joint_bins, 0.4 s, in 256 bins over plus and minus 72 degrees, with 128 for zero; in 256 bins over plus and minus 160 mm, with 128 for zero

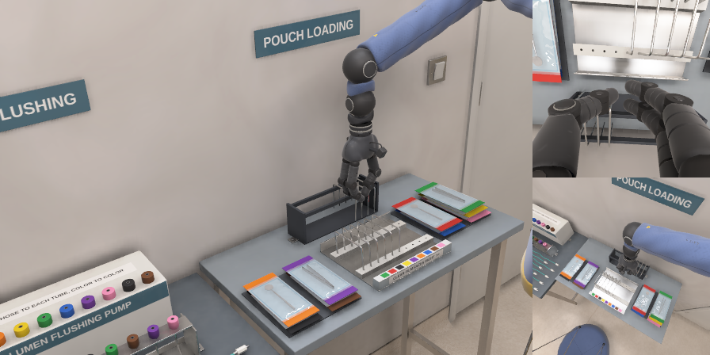R joints 101 44 -121 111 -66 0 82, 686 -275 132, -2 0 -100, 30 95 -1, 8, tips 0 -16 177, 15 15 178, -15 14 178. Torso joints 854. Base. Camera 21 936 859, 57 -69 -44, -79 -61 -6

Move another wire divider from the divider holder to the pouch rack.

128 126 127 111 129 135 114 13 128 128 128 128 128 128 128 128 128 129 128 128 128
